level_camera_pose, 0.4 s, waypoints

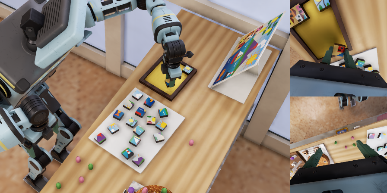R -291 1356 753, 0 100 0, 57 0 82, 110. L 182 1507 1159, 0 100 0, 29 0 -96, 35. Base. Camera 1579, 4 81 58, 100 -5 0
R427839438500600500557500582110 L546877540500600500529500404035 B500500500

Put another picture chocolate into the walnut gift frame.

L542878566499600501568501427031
